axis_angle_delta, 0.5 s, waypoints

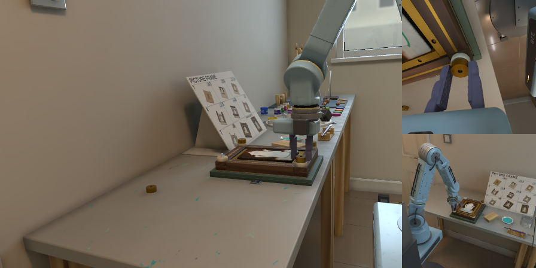R 331 -123 69, 0 0 -100, -99 17 0, 25. Base. Camera 203 691 304, 44 -87 -20, -90 -43 -7

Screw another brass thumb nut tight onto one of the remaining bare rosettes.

position: 0.9 1.1 -0.1; rotation: 0.01 0.00 -1.00 62.8; gripper: 0.0
base: 0.0 0.0 0.0
